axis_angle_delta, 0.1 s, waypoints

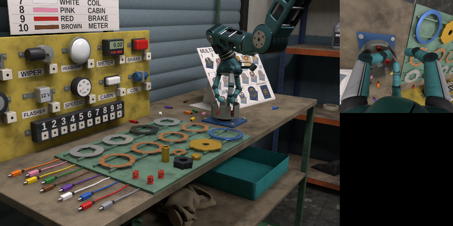R 432 -167 102, -13 29 -95, 39 90 22, 33, tips 0 -22 152, 26 15 153, -19 11 152. Base. Camera -205 1055 414, 57 -78 -26, -80 -60 1

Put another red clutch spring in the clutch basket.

position: 0.0 0.0 -3.1; rotation: -0.24 -0.36 0.90 0.6; gripper: 3.3; index: 0.0 -0.1 0.0; middle: 0.0 0.0 0.0
base: 0.0 0.0 0.0
